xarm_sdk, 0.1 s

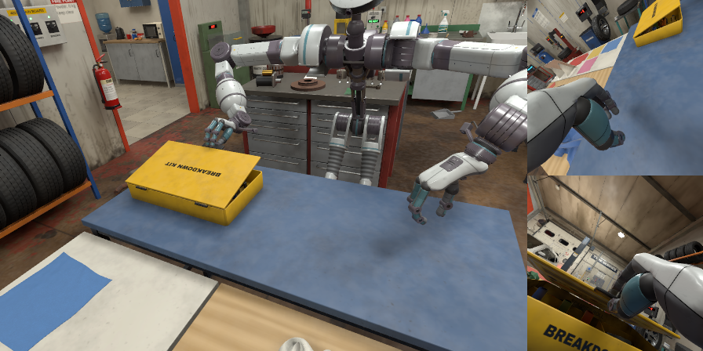R 638 -437 145, 88 -2 -47, 47 -2 88, 5, tips 22 43 153, 29 68 154, 6 69 154. L 822 365 154, 1 1 -100, -60 80 0, 40, tips 21 -28 153, 30 -88 155, 6 -88 155. Base. Camera 1564 294 668, -76 -41 -51, -44 89 -7
right.set_servo_cartesian([638.2, -437.4, 144.7, 118.2, -0.6, 88.6])
right.set_gripper_position(35)
right.move_thumb(22.2, 43.2, 153.2)
right.move_index(29.5, 68.4, 153.9)
right.move_middle(6.2, 68.6, 153.8)
left.set_servo_cartesian([822.4, 364.6, 154.0, 180.0, 0.6, -142.9])
left.set_gripper_position(285)
left.move_thumb(21.5, -27.7, 153.3)
left.move_index(30.0, -88.1, 154.7)
left.move_middle(5.9, -87.8, 154.8)
base.move(0.0, 0.0, 0.0)

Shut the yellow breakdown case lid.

right.set_servo_cartesian([637.1, -437.3, 145.6, 118.7, -0.4, 88.8])
right.set_gripper_position(0)
right.move_thumb(23.2, 52.3, 150.6)
right.move_index(30.0, 65.2, 152.9)
right.move_middle(6.3, 65.3, 152.4)
left.set_servo_cartesian([822.1, 364.8, 154.2, 180.0, 0.6, -142.9])
left.set_gripper_position(284)
left.move_thumb(21.7, -27.3, 153.3)
left.move_index(30.0, -88.3, 154.7)
left.move_middle(5.9, -87.9, 154.8)
